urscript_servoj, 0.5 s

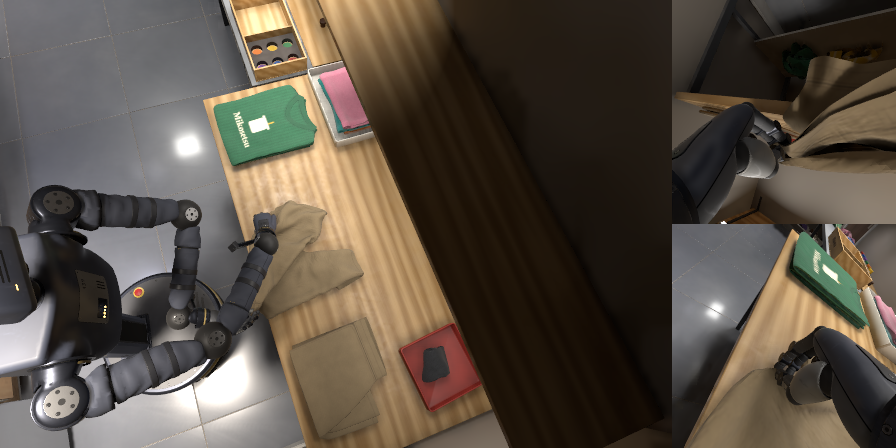R joints 66 -7 -87 48 95 -47 -43, 541 189 778, 0 3 -100, 4 100 3, 0, tips 18 49 119, 22 61 126, 4 58 125, -13 53 122, -27 54 110. L joints 53 4 -111 101 -21 -90 -30, 460 -77 818, 97 21 10, -22 66 72, 0, tips 9 -54 118, 22 -52 125, 3 -61 128, -12 -49 122, -28 -51 109. Torso joints 665. Base. Camera 594 -261 2136, 15 29 -95, 97 -25 7
servoj([1.1599, -0.1252, -1.5175, 0.8341, 1.6495, -0.8277, -0.7564]) # right
rq_move(255) # right
set_thumb([0.018, 0.049, 0.119]) # right
set_index([0.022, 0.061, 0.126]) # right
set_middle([0.004, 0.058, 0.125]) # right
set_ring([-0.013, 0.053, 0.122]) # right
set_little([-0.027, 0.054, 0.110]) # right
servoj([0.9258, 0.0720, -1.9367, 1.7588, -0.3615, -1.5658, -0.5254]) # left
rq_move(255) # left
set_thumb([0.009, -0.054, 0.118]) # left
set_index([0.022, -0.052, 0.125]) # left
set_middle([0.003, -0.061, 0.128]) # left
set_ring([-0.012, -0.049, 0.122]) # left
set_little([-0.028, -0.051, 0.109]) # left
set_torso([0.665])
set_base([0.000, 0.000, 0.0000])

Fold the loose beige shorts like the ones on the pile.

servoj([1.1941, -0.0674, -1.4975, 0.9356, 1.6299, -0.8198, -0.6651]) # right
set_thumb([0.020, 0.076, 0.103]) # right
set_index([0.019, 0.033, 0.114]) # right
set_middle([0.005, 0.046, 0.120]) # right
set_ring([-0.013, 0.051, 0.122]) # right
set_little([-0.027, 0.053, 0.110]) # right
set_thumb([0.019, -0.077, 0.103]) # left
set_index([0.020, -0.032, 0.114]) # left
set_middle([0.005, -0.044, 0.119]) # left
set_ring([-0.012, -0.050, 0.122]) # left
set_little([-0.027, -0.051, 0.109]) # left
set_base([0.000, 0.000, 0.0003])
